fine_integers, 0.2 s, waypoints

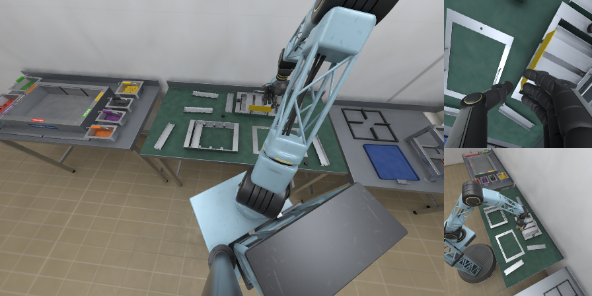R 516 -436 168, 0 2 -100, 98 -19 -1, 18, tips 0 -22 175, 30 19 178, 0 20 178, -30 19 178. Base. Camera 1 173 837, 46 -23 -86, -44 -90 0
51600,-43641,16803,-24165,-19858,-131,1811,0,-2178,17514,3034,1945,17785,0,1962,17769,-3034,1940,17786,0,0,0

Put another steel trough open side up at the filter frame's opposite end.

50564,-48275,16653,-22373,-21890,-40,1828,0,-2257,17534,3034,1957,17780,0,1974,17764,-3034,1942,17767,14,0,-11
